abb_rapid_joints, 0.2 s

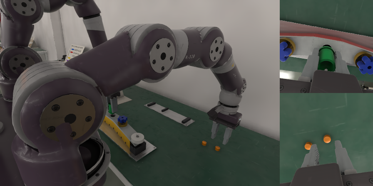R joints 6 67 9 51 0 53 -6, 603 -247 59, 0 0 -100, 0 -100 0, 36. L joints -2 13 42 110 0 11 2, 371 178 101, 8 0 -100, 0 -100 0, 31. Torso joints 734. Base. Camera 8 -414 453, 63 69 -37, 74 -67 2
T_ROB_R: MoveAbsJ [6.2,67.4,9.3,50.8,0.1,52.6,-6.0], vmax, fine, tool0;
T_ROB_R: g_MoveTo 35.7;
T_ROB_L: MoveAbsJ [-2.1,12.7,41.9,109.7,0.2,10.8,1.7], vmax, fine, tool0;
T_ROB_L: g_MoveTo 31.0;
Set_torso [733.7];
Set_base [0.0,0.0,0.0];

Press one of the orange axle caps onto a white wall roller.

T_ROB_R: MoveAbsJ [6.4,71.9,9.4,48.0,0.1,50.6,-6.2], vmax, fine, tool0;
T_ROB_L: MoveAbsJ [-2.3,13.8,42.4,109.0,0.3,9.9,1.9], vmax, fine, tool0;
T_ROB_L: g_MoveTo 0.0;
Set_base [0.0,-0.2,0.0];
